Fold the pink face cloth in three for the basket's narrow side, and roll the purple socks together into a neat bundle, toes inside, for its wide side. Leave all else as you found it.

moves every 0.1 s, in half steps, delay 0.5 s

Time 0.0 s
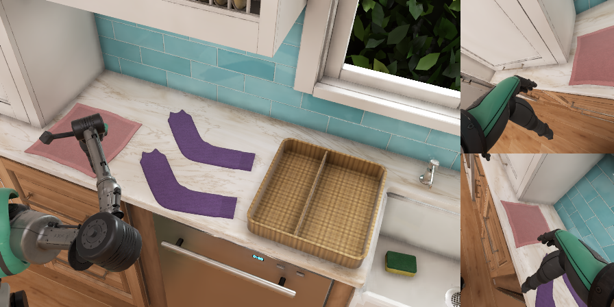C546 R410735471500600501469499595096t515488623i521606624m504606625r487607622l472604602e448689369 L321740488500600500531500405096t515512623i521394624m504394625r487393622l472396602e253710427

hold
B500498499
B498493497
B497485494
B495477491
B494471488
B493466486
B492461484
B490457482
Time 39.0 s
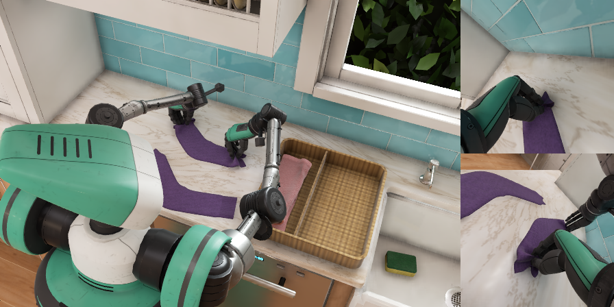C546 R511777512497600501403497525000t515539624i522551626m504548626r488547621l473549610e527737428 L467776554498600503560503420000t515463625i520448626m504450626r487453622l472451610e419713477

R473426463498500497500 L474422462496500498500t506455473e443440502
R470434455e511502495 L474432453496500498500e442442498
R472450442499498498500e526514477 L473448439m501513493
R475464431 L472460428
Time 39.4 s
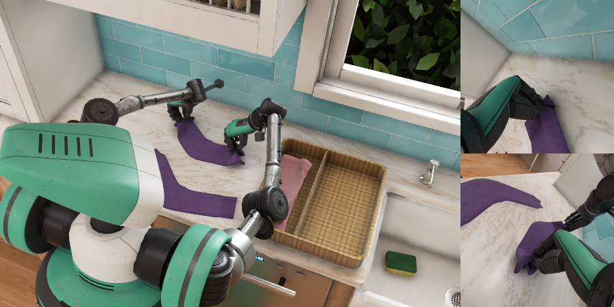C546 R510770512497600501403497525000t515539624i521551626m504548626r488547621l473549610e529737428 L466770553498600503560503420000t516461625i522447626m502452625r487453622l472451610e415708478

R477476423 L473474421498498501500
R477476423498498501500e535516462 L473476418e449470489
R475484421e541510459 L472484416498498501500e453474489
R474490420498496501500e533516459 L471488414497496499500e456480489
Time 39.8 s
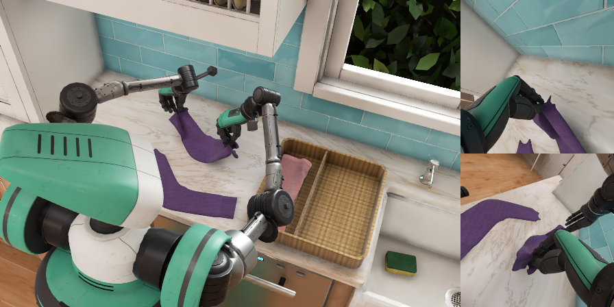C546 R504754504499600500403499524000t515539624i521551626m504548626r488547621l473549610e532737425 L461754545500600501559501420000t516460625i522447626m505452626r487453622l472451610e403696478

R473496418 L471496414e459486490
R474500420 L471498414497498502500
R474502420498498501500 L471500414
R474502420 L473500413498498501500e471486487
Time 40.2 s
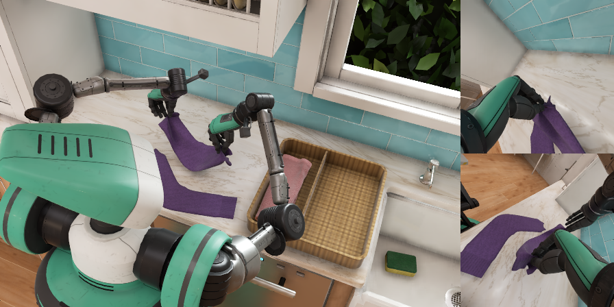C546 R499747489500600501403500523000t515539624i521551626m504548626r488547621l473549610e540742418 L455747529500600501560501420000t516460625i522447626m504452626r487453622l472451610e390689477

R474500420498496501500 L474500415498496501500e479470480
R474500420 L472502416e484466477
R477500423 L474500420498498501500e483464475
R478500434498498501500 L477502427498498501500e489470478
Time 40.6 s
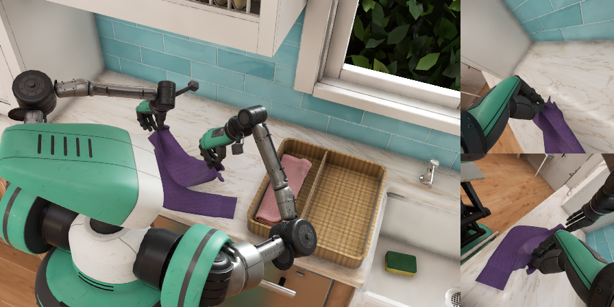C546 R493745471500600501402500521000t515539624i521551626m504548626r488547621l473549610e546746409 L448745510500600501561500421000t516460625i522447626m504452626r487453622l472451610e381685474

R484500451 L484500447
R491500470 L489500467498498501500
R495500489 L496502486
L498502497
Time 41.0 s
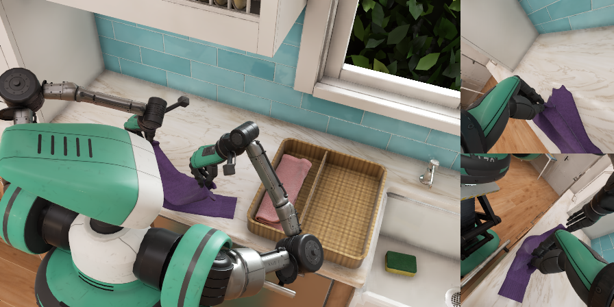C546 R488745454500600501402500519000t515539624i521551626m504548626r488547621l473549610e550750400 L442745492500600501563501422000t516460625i522447626m504452626r487453622l472451610e375680471

R500500500
hold
hold
hold
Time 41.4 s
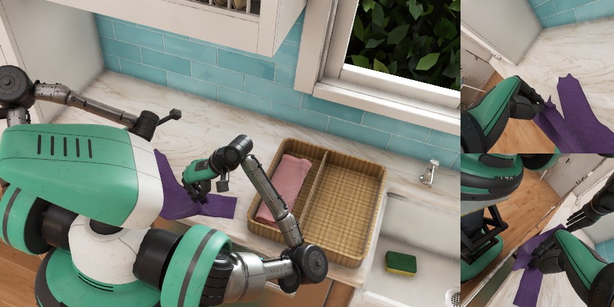C546 R484745442500600501402500519000t515539624i521551626m504548626r488547621l473549610e552751395 L438745480500600501563501423000t516460625i522447626m504452626r487453622l472451610e373676467

hold
R501506502 L504506502
R503514505 L506514506497498499500
R510528513 L510528513
R515540521 L517540520500500500500
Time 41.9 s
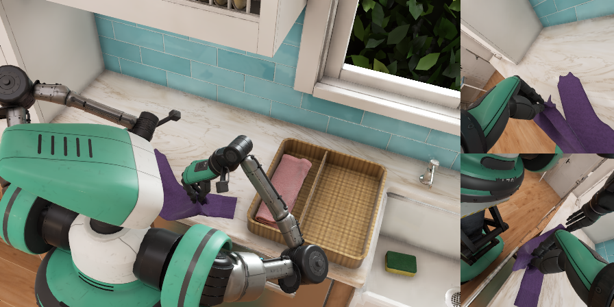C546 R484746442500600500402500519000t515539624i521551626m504548626r488547621l473549610e552751395 L438745480500600500564500423000t516460625i522447626m504453626r487453622l472451610e373676467

R522546529 L522546529
R527546533 L528546534
R530546538 L530546538
R531544540 L530546538e539516514
R531542540 L531544540
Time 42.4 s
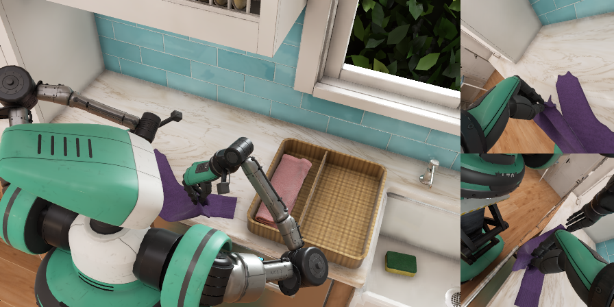C546 R485749443500600500402500519000t515539624i521551626m504548626r488547621l473549610e552752393 L439749481500600499564499423000t516460625i522447626m504453626r487453622l472451610e375678469

R531544540 L531544540
R529544536 L527542537
R527540533t506543474i497474486m502487492r500501500l499500500 L525540534
R522528524t504530484i498486493m501496496r499508502l498505501 L517530525t503469484i497517492m500502496r499493501l498493501
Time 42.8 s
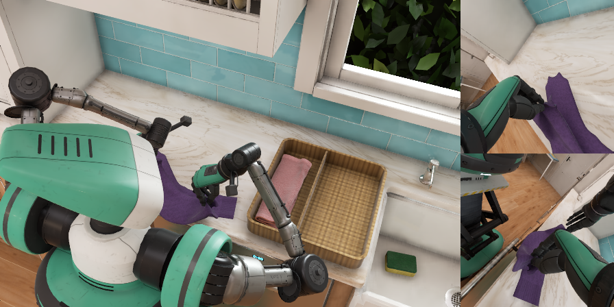C546 R491759450500600500402500519000t515539624i521551626m504548626r488547621l473549610e552755390 L445759488500600499564499423000t516460625i522447626m504453626r487453622l472451610e382682473

R516518514t501502497i500508501m500514500r499518502l497516501 L508520516t500498497i499495499m499485500r499483501l498484501
R512510504t500480500i500521500m500529502r499528502l499527500 L499510510t498520500i499480500m500474501r499472501l499474500
R508502498t500473501i501521499m501524500r500519499l501520499 L494502509t498527500i494480499m500479500r500481500l501480499
R507498496t500475501i501519498m501516499r501509498 L492498507t499525501i497479499m500483500r502491499
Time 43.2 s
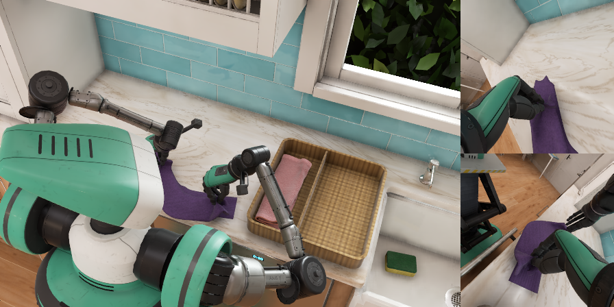C546 R497769459500600500402500519000t515539624i521551626m504548626r488547621l473549610e551757389 L452769497499600499564499423000t516460625i522447626m504453626r487453622l472451610e390687476

R507498496t500490500i500508499m501505498r501505498l502506499 L493498504t500510500i498491499m500493499r501495499l502494499
R508500498t500499500m500501500 L493500504t500502500i500496500m500497500
R508500498 L493500504t500499500
R507500496 L493498504
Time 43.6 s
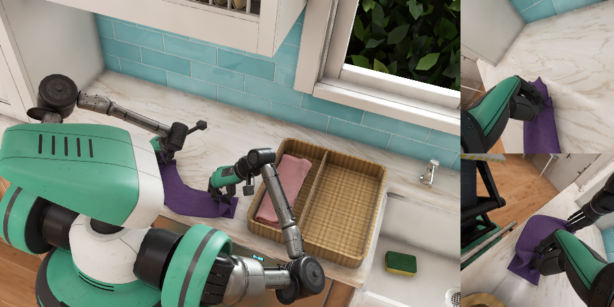C546 R501774462500600500402500519007t515539623i520560627m503562626r487564623l470564611e550758389 L454774501500600499564499423005t516461623i524442626m504439626r486437623l470436611e393690477

R507498496 L493498504
R505498497 L493500504
hold
R502500499
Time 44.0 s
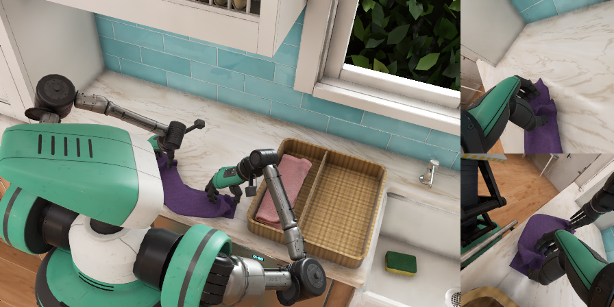C546 R503774462500600500402500519046t515516624i521577625m504577625r488576621l472578609e551757388 L453774502500600499564499423045t515484624i521423625m504423625r487425622l472422609e392690477

L500498500
R500500500
hold
R500498500
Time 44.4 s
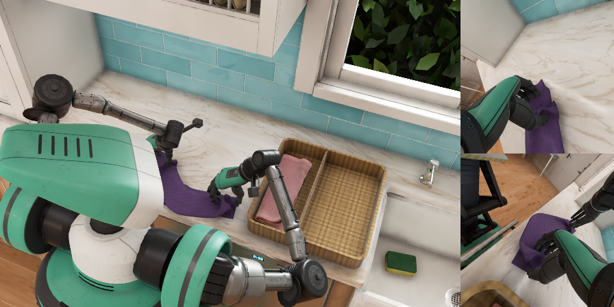C546 R504774461500600500402500519045t515517624i521577625m504576626r488577621l473578609e552757387 L451774503500600499564500423044t515483624i521424625m504424625r487423622l472422609e390690477

R500490500 L498492501e502490496
R502480499 L498480501
R502462499 L498462501
R502444499 L497444502502500499500
R500430500497500499500 L498432501
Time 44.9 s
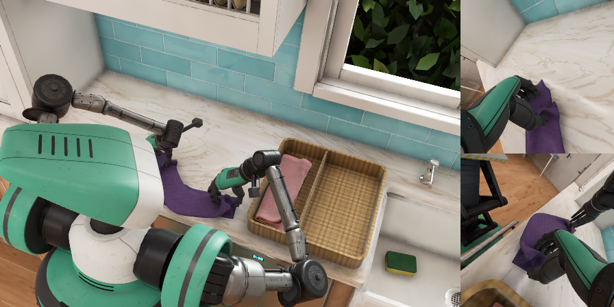C546 R505774461500600500402500519045t515517624i521577625m504576626r488577621l473578609e552757387 L451773503500600499564500423044t515483624i521424625m504424625r487423622l472422609e390690477

R500428500 L498430501
R500442500500500500500 L500442500e492474486
R502462499 L500460500
R502482499 L500480500
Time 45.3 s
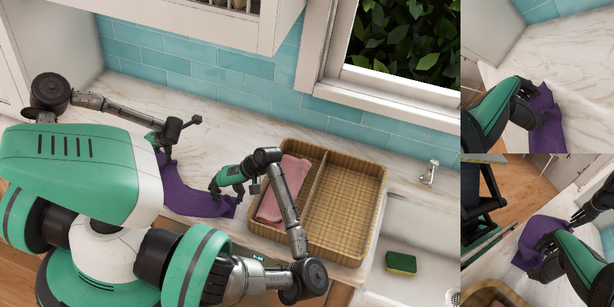C546 R505770461500600500402500519045t515517624i521577625m504576626r488577621l473578609e552756388 L451769504500600499564500423044t515483624i521424625m504424625r487423622l472422609e389688476

R500494500
hold
hold
R505490501500502500500e506490499 L500500500500510500500
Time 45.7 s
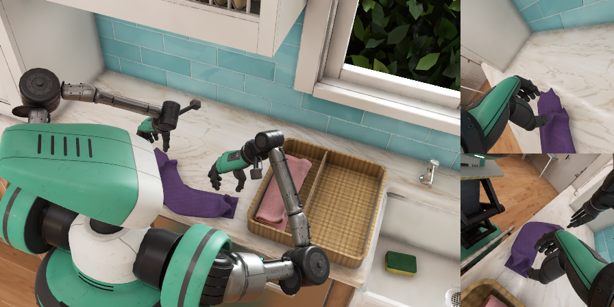C546 R505755461500600500402500519045t515517624i521577625m504576626r488577621l473578609e553751394 L451755504500600500564500423044t515483624i521424625m504424625r487423622l472422609e386682474

R512480504500504500500e512478497 L500500500500522500500
R520468506501508502500e518468496 L498498501501536502500
R529458508501510502500 L496498500503548501500
R535452511502512503500 L496500500502556499500
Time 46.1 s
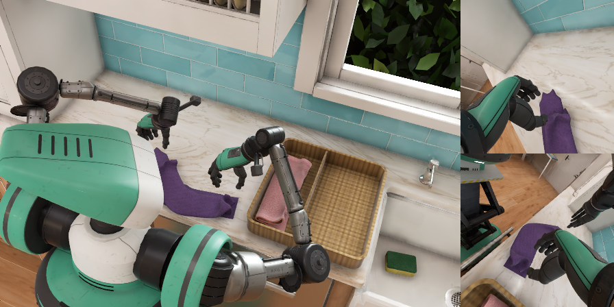C546 R505753461500600500402500519045t515517624i521577625m504576626r488577621l473578609e553750395 L451753504500600500564500423044t515483624i521424625m504424625r487423622l472422609e385681473

R538450512502514503500 L497500502500562500500
R541454513501514502500 L495500503501564502500e438512486
R541458513501514502500 L494500501502562499500
R542462512502512503500 L496498500502562499500
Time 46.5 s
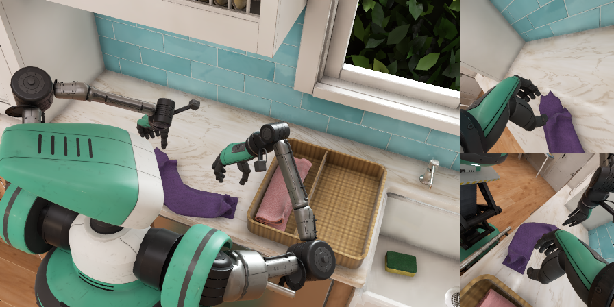C546 R508748462499600500403499523044t515517624i521577625m504576626r488577621l473578609e555746395 L450753504499600500547501412044t515483624i521424625m504424625r487423622l473422609e382681473

R543466513504512502500e512470493 L496498500502562499500e437526482
R544470515503514501500e516464488 L497500502502562499500
R546474514501514502500e513470490 L497500502502562499500
R546478514502514503500 L495500503502564499500
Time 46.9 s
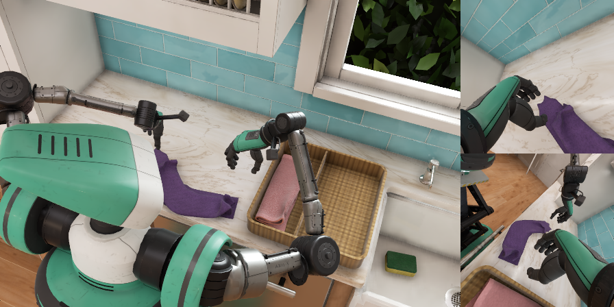C546 R517738465497600501405497532044t515517624i521577625m504576626r488577621l473578609e557741396 L450753505499600501503501400044t515483624i521424625m504424625r487423622l473422609e369684470

R544480515502514503500 L495500503501564497500
R543484513501512502500 L495502503501562497500
R543488513503512501500 L495502503502562499500e481520493
R543490513503514501500 L495506503502564499500
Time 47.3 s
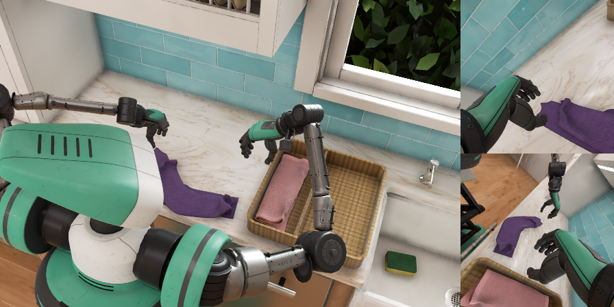C546 R526731468495600503409495542044t515517624i521577625m504576626r488577621l473578609e559734395 L449753505500600502457502410044t515483624i521424625m504424625r487423622l473422609e356689467

R543494513502514503500 L497508502502564499500
R543500513502514503500 L495510503502564499500
R541502513501514502500 L495512503500564500500
R538504512501512502500 L497514502499564498500
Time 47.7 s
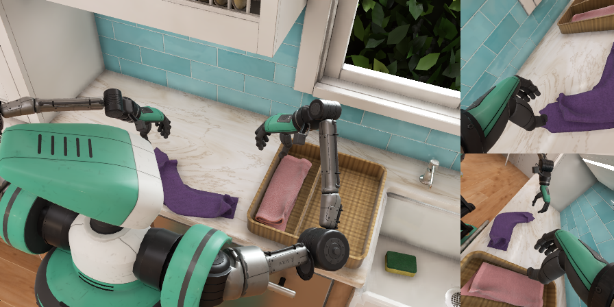C546 R536727471493600505414492550044t515517624i521577625m504576626r488577621l473578609e560731394 L448753506503600502421503439044t515483624i521424625m504424625r487423622l473422609e347696464

R535506511503512501500 L497516502501564497500e531512523
R535510511504514502500 L497516502501564497500
R534514510502514503500 L497516502500564500500
R530516507501512502500 L497520502500564500500
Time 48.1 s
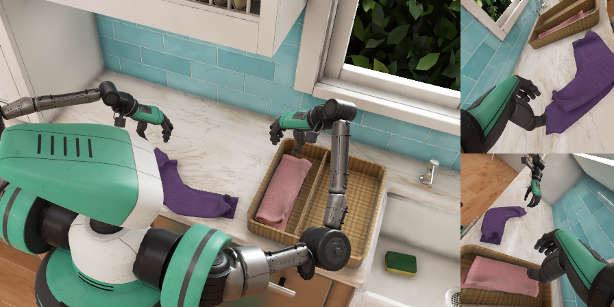C546 R546726474492599507420489559044t515517624i521577625m504576626r488577621l473578609e561730394 L447755506504600501402504482044t515483624i521424625m504424625r487423622l473422609e347701465

R526518508503512501500 L498522501499562498500
R523522507502514503500 L497522502499562498500e556510527
R520524506502514503500 L497524502500562500500
R518526506501512502500 L499526503500560500500
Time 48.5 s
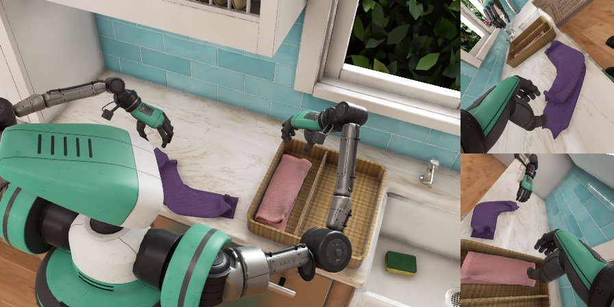C546 R553728477491599510426487566044t515517624i521577625m504576626r488577621l473578609e561730393 L446759507505600498405505530044t515483624i521424625m504424625r487423622l473422609e353704470

R514530503503510501500 L498528501500554500500
R508534502503508501500 L498530501500540500500
R505536501501506502500 L498532501500524500500
R503530501 L498526501500512500500e516506504
